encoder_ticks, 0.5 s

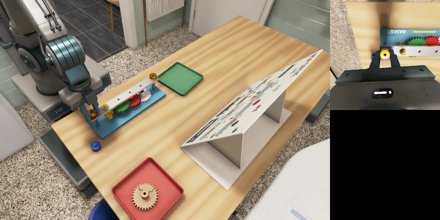R joints -14 5 -19 121 2 54 -8, 439 -28 91, 1 0 -100, -3 100 0, 25. Torso joints 421. Base. Camera 885 -177 617, -41 47 -78, 74 68 1
1894,2106,1834,3420,2072,2661,1958,25,421,0,0,2048

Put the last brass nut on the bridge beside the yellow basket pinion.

1787,2113,1716,3421,2098,2666,2715,0,421,0,0,2048
